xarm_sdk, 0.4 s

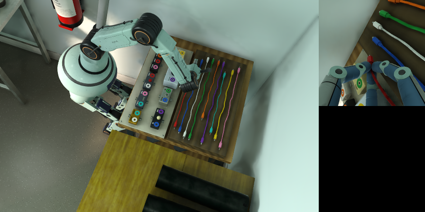R 463 153 867, -1 83 -56, 1 -56 -83, 3, tips 0 -11 146, 8 4 146, -8 4 146. Base. Camera 456 -778 2196, -7 43 -90, 95 31 8
arm.set_servo_cartesian([463.3, 152.8, 867.2, -123.9, -0.4, 0.8])
arm.set_gripper_position(15)
arm.move_thumb(0.0, -10.5, 146.0)
arm.move_index(7.8, 3.9, 146.1)
arm.move_middle(-7.7, 4.0, 146.1)
base.move(0.0, 0.0, 0.0)

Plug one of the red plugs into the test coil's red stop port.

arm.set_servo_cartesian([463.2, 153.5, 872.7, -123.9, -0.5, 0.9])
arm.set_gripper_position(0)
arm.move_thumb(0.0, -4.4, 143.5)
arm.move_index(-0.5, 0.0, 141.9)
arm.move_middle(0.6, -0.1, 141.9)
base.move(-0.2, 0.0, 0.0)
